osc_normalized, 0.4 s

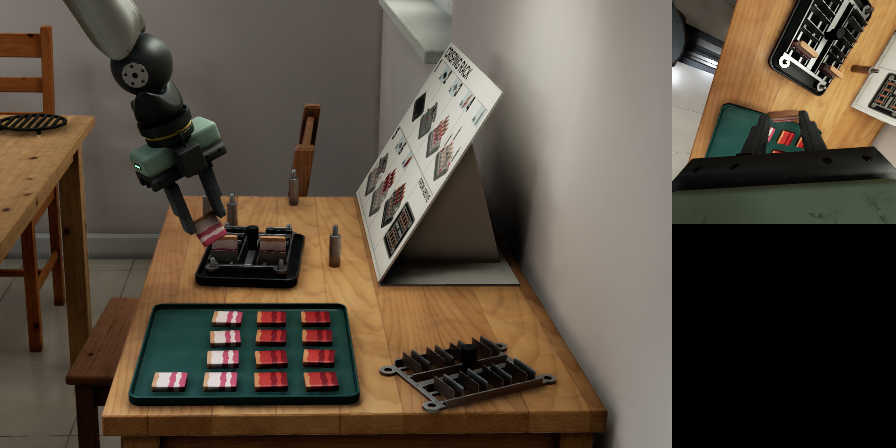R 503 18 124, 31 16 -94, 80 49 35, 37. Base. Camera 600 -1338 564, 6 95 -31, 100 -5 2

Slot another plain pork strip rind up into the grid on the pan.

[0.068, 0.352, 0.029, 0.312, 0.230, -0.227, 0.35, 0.000, 0.000, 0.000]
